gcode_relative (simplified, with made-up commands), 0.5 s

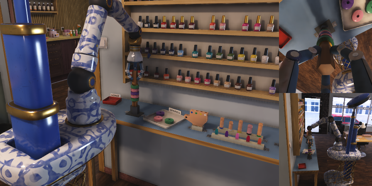R 506 43 228, -1 -1 -100, -84 -54 1, 24, tips 0 -20 148, 17 10 147, -18 11 148. Base. Camera -602 -709 563, 80 52 -31, 55 -84 0

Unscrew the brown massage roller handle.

G91 G1 X0.1 Y0.2 Z-0.4 A0.0 B0.0 C11.0 S6.9
M100 (thumb) 0.0 20.0 -10.7
M100 (index) -24.1 -13.4 -15.8
M100 (middle) 24.1 -14.6 -16.3
